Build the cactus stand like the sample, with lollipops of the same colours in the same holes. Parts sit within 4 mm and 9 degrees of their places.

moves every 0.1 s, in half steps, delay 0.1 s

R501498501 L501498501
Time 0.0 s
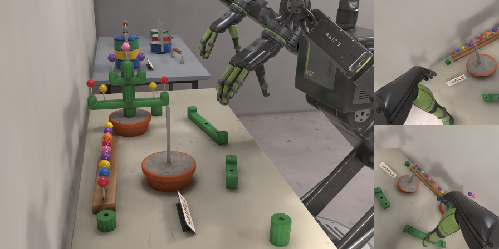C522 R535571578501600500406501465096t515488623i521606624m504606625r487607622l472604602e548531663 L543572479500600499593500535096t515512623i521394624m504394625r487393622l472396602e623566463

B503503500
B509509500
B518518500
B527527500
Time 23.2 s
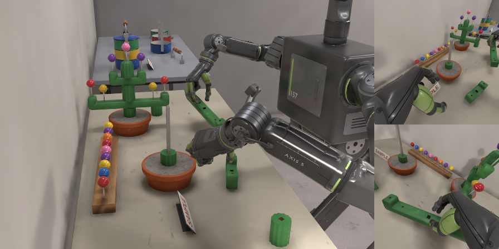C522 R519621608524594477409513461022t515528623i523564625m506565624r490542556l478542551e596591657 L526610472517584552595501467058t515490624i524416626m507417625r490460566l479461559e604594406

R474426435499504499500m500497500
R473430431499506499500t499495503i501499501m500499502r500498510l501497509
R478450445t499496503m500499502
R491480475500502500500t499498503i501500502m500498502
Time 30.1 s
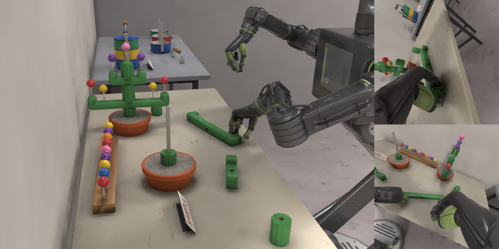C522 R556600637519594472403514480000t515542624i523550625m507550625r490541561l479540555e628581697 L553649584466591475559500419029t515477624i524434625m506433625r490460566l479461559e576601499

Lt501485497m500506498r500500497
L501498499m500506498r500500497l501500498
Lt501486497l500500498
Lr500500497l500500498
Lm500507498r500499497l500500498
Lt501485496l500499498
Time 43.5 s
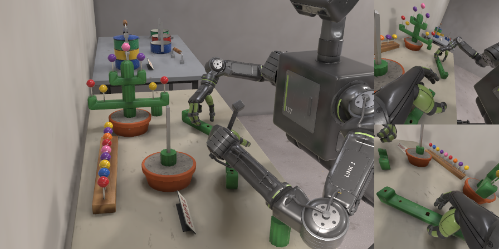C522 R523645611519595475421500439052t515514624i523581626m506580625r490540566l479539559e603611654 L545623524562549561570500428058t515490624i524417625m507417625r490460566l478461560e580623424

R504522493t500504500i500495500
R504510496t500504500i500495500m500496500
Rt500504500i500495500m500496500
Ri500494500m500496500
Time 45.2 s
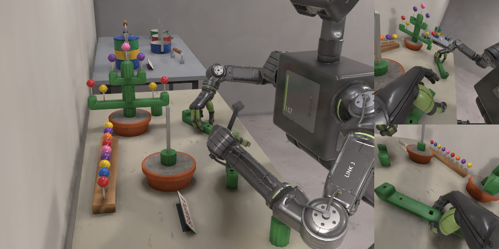C522 R524649610519595475421500439029t515523624i524567626m507568625r491540561l479540555e605612653 L545623524562549561570500428058t515490624i524417625m507417625r490460566l478461560e580623424

hold
hold
R499490499t501514497r499501498l500501498
R500476497
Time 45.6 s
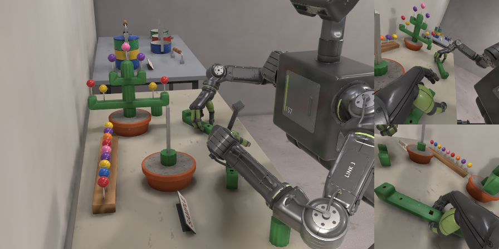C522 R524649610519595475421500439029t515523624i524567626m506568625r491540558l479540553e605612653 L545623524562549561570500428058t515490624i524417625m507417625r490460566l478461560e580623424

R497452492
R494432486e479490510
R491414480500502500500t502513497m500495498r500502499l500501499e470488513
R490406473500504500500e459482516
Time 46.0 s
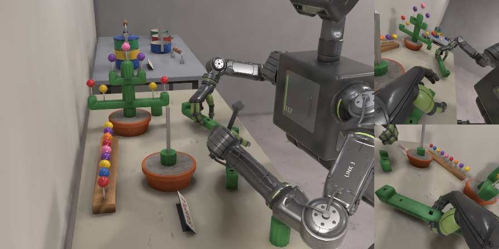C522 R523640608519595476421500439029t515523624i524567626m506568625r490541557l479541551e603610655 L545623524562549561570500428058t515490624i524417625m507417625r490460566l478461560e580623424

R486404466500506500500e446474517
R481408459500506500500e439472519
R480412452500508500500e431466516
R477416446500508500500e422460513
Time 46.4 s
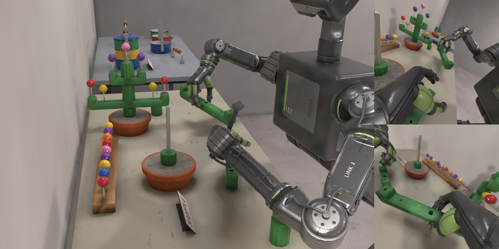C522 R521623603518595475419500442029t515523624i524567626m506568625r490543556l478542550e592605658 L545623524562549561570500428058t515490624i524417625m507417625r490460566l478461560e580623424

R474422441500510500500e419454510
R471428435500510500500e412446503 L500500497
R467434431499512499500e407446495
R466438427499512499500
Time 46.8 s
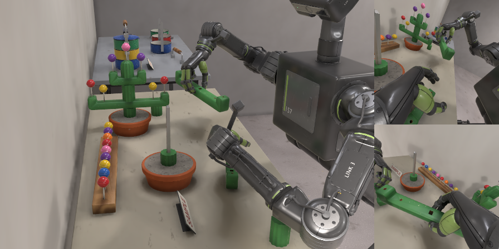C522 R514604589515595474415500448029t515523624i524567626m506568625r490543556l478542550e574595661 L544623524562549560570500428058t515490624i524417625m507417625r490460566l478461560e580623424

R464446422500512500500
R464452420500514500500
R463456415499514501500
R463462415499514501500
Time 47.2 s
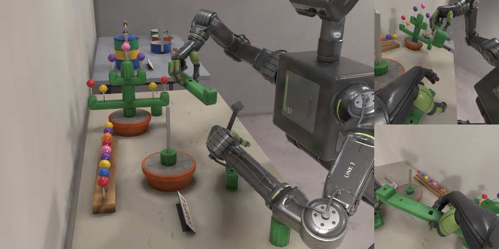C522 R506592572514595473410501456029t515523624i524567626m506568625r490543556l478542550e553581656 L544623524562549561570500428058t515490624i524417625m507417625r490460566l478461560e580623424

R461468414499514501500
R460474413500514500500
R461478411500514500500e434444435
R461482411499514501500e443446430
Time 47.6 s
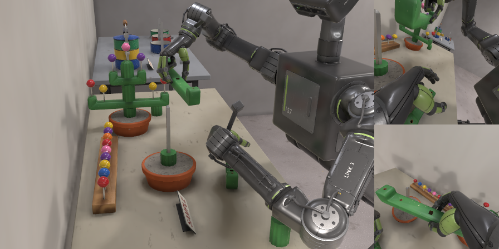C522 R497586553511595472406501466029t515523624i524567626m506568625r490543556l478542550e535569644 L544623524562549561570500428058t515490624i524417625m507417625r490460566l478461560e580623424

R461486411499516501500
R461492414499516501500
R467498425499512501500
R477502444499508501500
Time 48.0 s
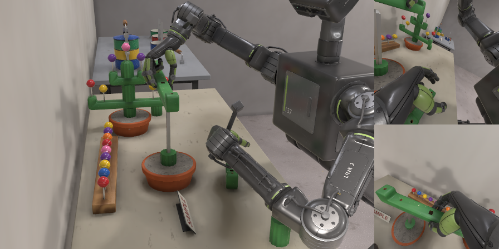C522 R487584534508595471403501476029t515523624i524567626m506568625r490543556l478542550e523558627 L544623524563549561570500428058t515490624i524417625m507417625r490460566l478461560e580623424

R490500470m500496499
hold
hold
hold
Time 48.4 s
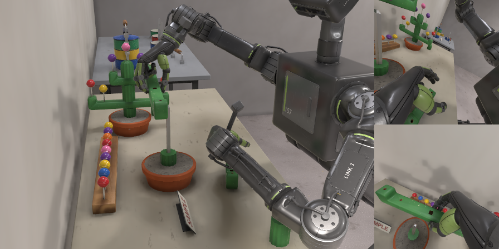C522 R484584526506595470402500480029t515523624i524567626m506568625r490543556l478542550e519556620 L544623523562549561570500428058t515490624i524417625m507417625r490460566l478461560e580623424

hold
hold
hold
hold
R504496501
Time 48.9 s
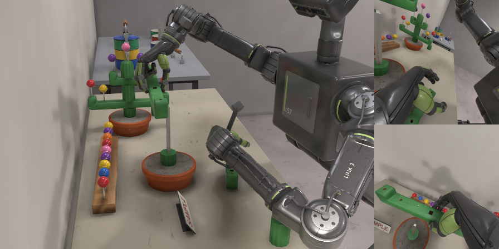C522 R484584526506595470402500480029t515523624i524567626m506568625r490543556l478542550e519556620 L544623523562549561570500428058t515490624i524417625m507417625r490460566l478461560e580623424

hold
hold
hold
R535504484493502499500
R565512471487502499500
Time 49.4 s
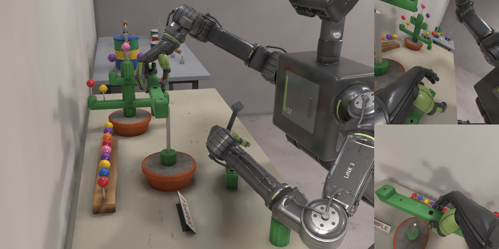C522 R484584526506595470402500480029t515523624i524567626m506568625r490543556l478542550e519556620 L544623523562549561570500428058t515490624i524417625m507417625r490460566l478461560e580623424

R552514476490500499500
R524510487
R507510496t503513497i498491497
R501510499
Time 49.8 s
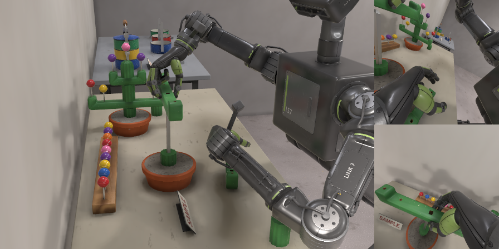C522 R493587521507593464402500481029t515523624i524567626m506568625r490543556l478542550e519557620 L544623523562549561570500428058t515490624i524417625m507417625r490460566l478461560e580623424

R500510500e501498504
R501508501
R503506500
R503508500
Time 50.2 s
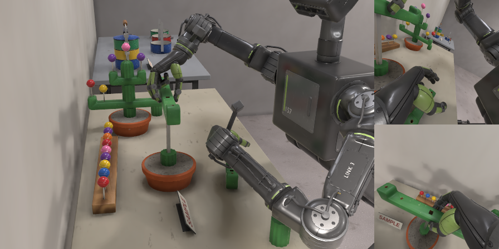C522 R493590521507593464402500480029t516523624i523567625m506568625r490543556l478542550e519557620 L544623523562549561570500428058t515490624i524417625m507417625r490460566l478461560e580623424

R501510499
R503510500
R503504500t501513497
hold
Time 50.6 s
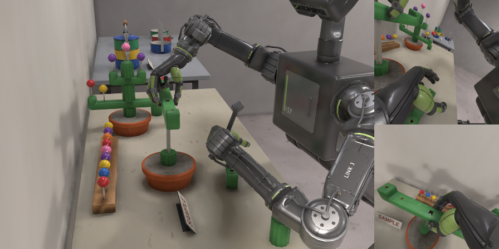C522 R493593521507593464402500480029t516523624i523568625m506568625r490543556l478542550e518558620 L544623523562549561570500428058t515490624i524417625m507417625r490460566l478461560e580623424

hold
R501512499500496500500t500511498i500492499m500497500
R500530500500492500500t500510498m500498500
R500552500500494500500t500509498i500493498
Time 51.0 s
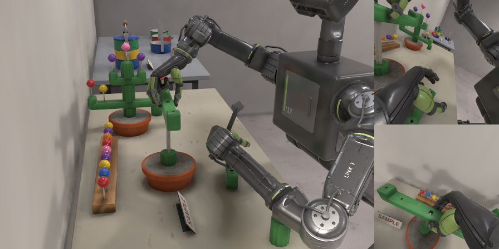C522 R493594521507593464402500479030t516523624i523568625m506568625r490543556l478542550e518559621 L544623523562549561570500428058t515490624i524417625m507417625r490460566l478461560e580623424

R500566500i499493498
R501574501t502508499i499494498
R501574501499500501500m500498499l500500501e494532503
R501574499e494526500
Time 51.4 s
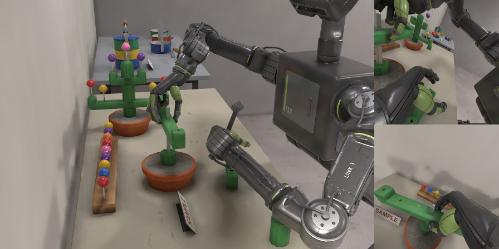C522 R493608521509593464403500476030t515523624i524567625m506568626r490543556l478542550e517566622 L544623523562549561570500428058t515490624i524417625m507417625r490460566l478461560e580623424

R501568499
R501552499500496500500
R500534500500492500500i499495499m500499500r500500501
R499518499500484500500t501508499
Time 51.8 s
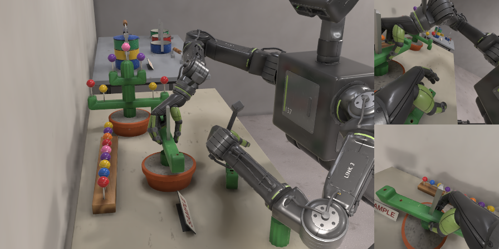C522 R493623521509593464403500475030t515522625i524567625m506568625r490543556l478542551e515572622 L544623524562549561570500428058t515490624i524417625m507417625r490460566l478461560e580623424

R499506499500478500500
R497500497501476501500
R497500497500478500500
R499500499500486500500m500498499
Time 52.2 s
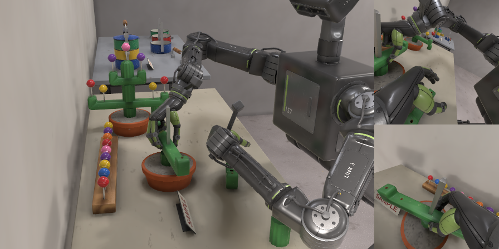C522 R493626521514593466408499461031t516522625i523567625m506568625r490543557l478542551e516574624 L544623524562549561570500428058t515490624i524417625m507417625r490460566l478461560e580623424

hold
hold
Rt497509498
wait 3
R503500500500508500500
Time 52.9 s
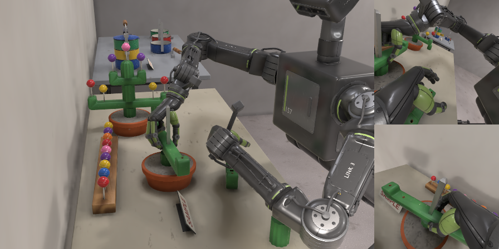C522 R492626521516593467410500456031t517521625i523567625m506566624r490543557l478542551e517574625 L544623523562549561570500428058t515490624i524417625m507417625r490460566l478461560e580623424

R503500503500518500500
R504500504500524500500
R504500504501524501500
R504498504501514501500
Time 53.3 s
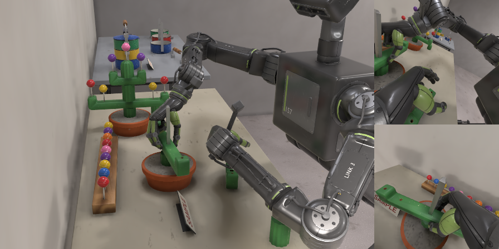C522 R493626521512593465405500468030t516522625i523567625m506567625r490543557l478542551e516574624 L544623523562549561570500428058t515490624i524417625m507417625r490460566l478461560e580623424

R503498503500506500500
hold
hold
hold
R503500503500508500500
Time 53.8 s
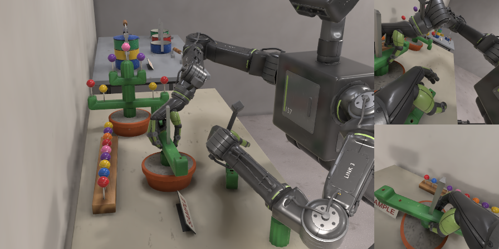C522 R493626521510593464404500472030t515522624i523567625m506568625r490543557l478542551e516574623 L544623523562549561570500428058t515490624i524417625m507417625r490460566l478461560e580623424

R504500504500516500500
R503500503501512501500
Re499490496
R501498501500502500500
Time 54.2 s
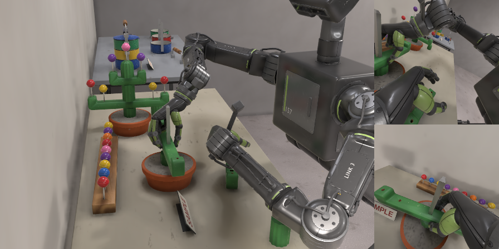C522 R493626521508593464402500478030t515522624i523567625m506568625r490543557l478542551e515574622 L544623523562549561570500428058t515490624i524417625m507417625r490460566l478461560e580623424

hold
hold
Rt499506499i500497499
R501496504t500502500i500499500m500499500
R501492504t500499500i500501500m500501500
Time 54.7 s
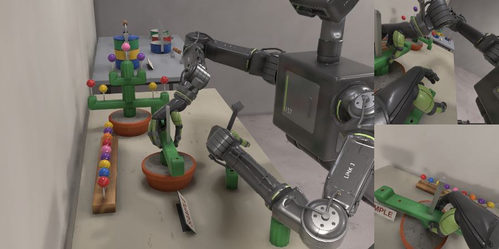C522 R493626521507593464402500480030t515522624i523567625m506568625r490543557l478542551e515573621 L544623523562549561570500428058t515490624i524417625m507417625r490460566l478461560e580623424

R501484507t500497500i500503500m500503500
R500468511t500495500i500505500m500506500
R500454517t500492500i500511500m500509500r500500503l501498502
R500448517t500495500i500509500r500500504l500499503
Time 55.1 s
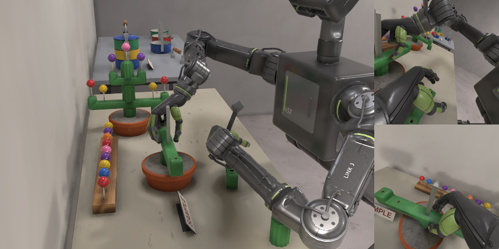C522 R493623523507593464402499480036t515519625i524570626m506571625r490543557l478542551e516572623 L544623524562549561570500428058t515490624i524417625m507417625r490460566l478461560e580623424

R500452517t500498500i500505500r500499504l501498506
R500468511
Rr500497504l500500503
Rl500500502
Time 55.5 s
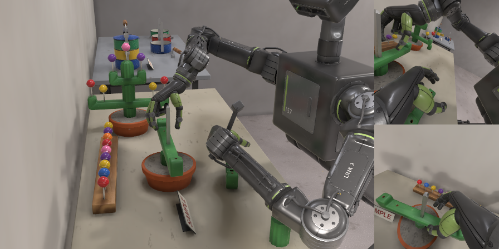C522 R492614527507593464402499480048t515515625i524578626m507578625r490542561l479539557e519569627 L544623524562549561570500428058t515490624i524417625m507417625r490460566l478461560e580623424

Rr500499503l500500502
Rr500500502
hold
R497494511 L506494483499498501500t500506500i500494500m500494500
R489488534 L514488452496498504500
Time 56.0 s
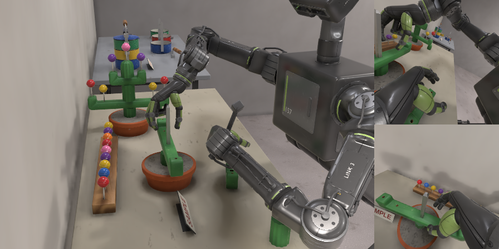C522 R492614527507593464402499480048t515515625i524578626m507578625r490540565l478539559e519569627 L544623524562549561570500428058t515490624i524417625m507417625r490460566l478461560e580623424

R482486555 L521484425492494506500
R478488571 L525482409486490509500
R475494577e550518558 L528486401482488513500
R475502577e551518553 L526490399479486516500
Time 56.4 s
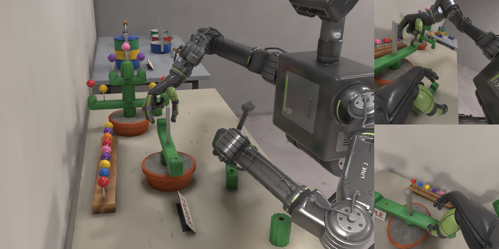C522 R488611538507593464402499480048t515515625i524578626m507578625r490540566l478539559e526572636 L548621509557556560573498432069t515495624i524411625m507411625r490460566l478461560e590618415

R478506568e544518541 L526496399477486514500
R481510554 L528500401476486516500
R488508535 L526502402477484517500
R496502516 L526506402477484517500
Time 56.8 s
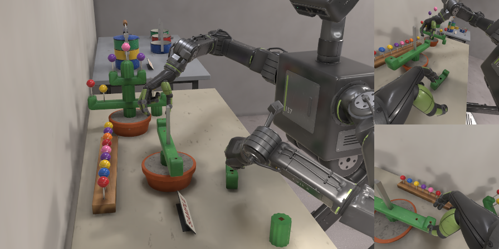C522 R483613553507593464402499480048t515515625i524578626m507578625r490540566l478539559e536576646 L553620486543572555581497441069t515495624i524411625m507411625r490460566l478461560e611607404

L526510402476486516500
L526516402477486514500
L525520404480486514500
L523524405482488513500
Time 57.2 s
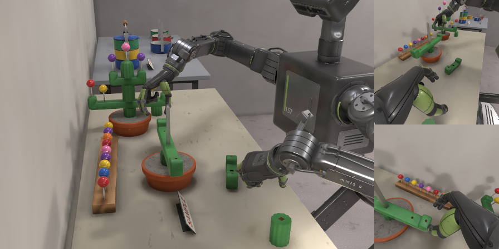C522 R482613555507593464402499480048t515515625i524578626m507578625r490540566l478539559e537577647 L557623467529584546587498450070t515495624i524411625m507411625r490460566l478461560e634593402

L521526414486490509500
L516524432492494506500
L511516455
L504506479
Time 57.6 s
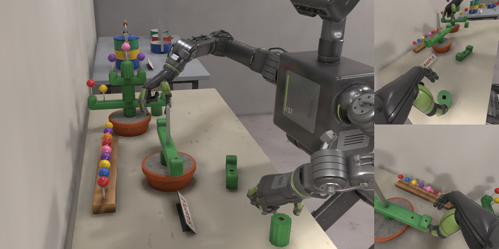C522 R482613555507593464402499480048t515515625i524578626m507578625r490540566l478539559e537577647 L562629445517591538591500458070t515495624i524411625m507411625r490460566l478461560e648578405

hold
hold
hold
hold
hold
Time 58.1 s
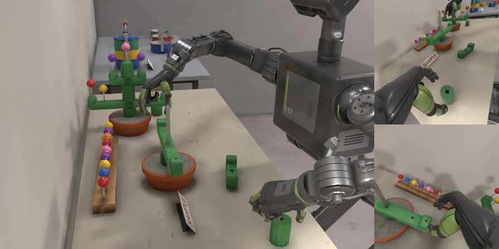C522 R482613555507593464402499480048t515515625i524578626m507578625r490540566l478539559e537577647 L563630443517591537591500458070t515495624i524411625m507411625r490460566l478461560e649577405

R497500500 L500498503
hold
L500498503
hold
hold
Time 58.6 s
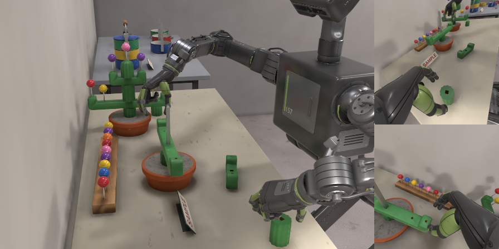C522 R482613555507593464402499480048t515515625i524578626m507578625r490540566l478539559e537577647 L563630443517591537591500458070t515495624i524411625m507411625r490460566l478461560e649577405

L506522508t500494500i500506500m500505500
L510546515499498501500
L510552518t500494500m500505500
L507546518t500495500i500505500m500505500
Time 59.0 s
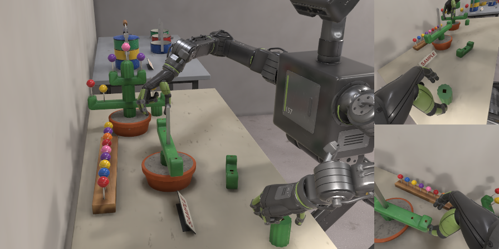C522 R482613555507593464402499480048t515515625i524578626m507578625r490540566l478539559e537577647 L563633444517591537591500458065t515493624i524414625m507413625r490460566l478461560e649577405

L506534514t500496500i500505500m500505500
L504522510t500496500i500505500m500505500
Lt500496500i500505500m500505500
Lt500496500i500505500m500505500
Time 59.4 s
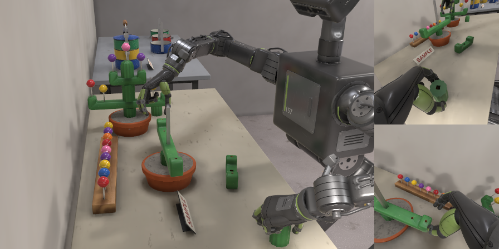C522 R482613555507593464402499480048t515515625i524578626m507578625r490540566l478539559e537577647 L565642448516591537591500459052t515487624i524420625m507419625r490460566l478461560e648578405

Lt500496500i500505500m500505500
Lt500496500i500505500m500505500
Lt500501500i500499500m500505500
L500500500t500497500i500501500m500501500
